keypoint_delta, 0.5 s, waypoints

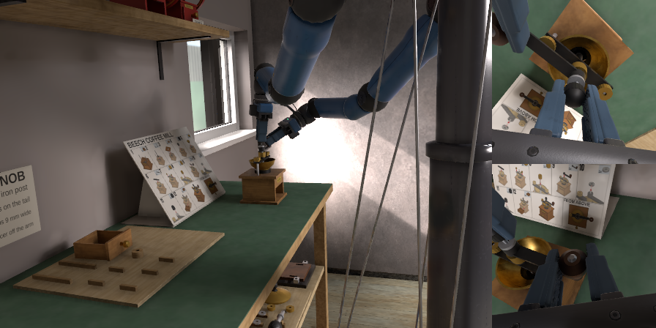R 72 218 1644, -85 50 -17, -20 -1 98, 29. L 43 192 1551, -11 99 3, 18 5 -98, 23. Base. Camera 1219, -1 18 98, 100 6 0

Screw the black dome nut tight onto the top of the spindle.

R500500500499499506501500495 L499515499496499524505501478 B500500500
